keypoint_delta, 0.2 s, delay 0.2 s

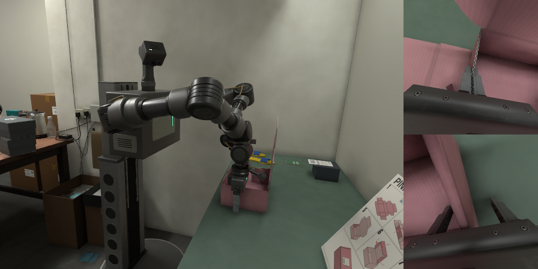R 158 470 848, 0 100 1, -30 1 -95, 83. L 267 440 1082, 59 78 -19, -31 0 -95, 2. Base. Camera 493, 1 23 97, 100 -3 0

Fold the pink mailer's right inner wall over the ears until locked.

R501500500480500441517499558 L501508500504498506501498498
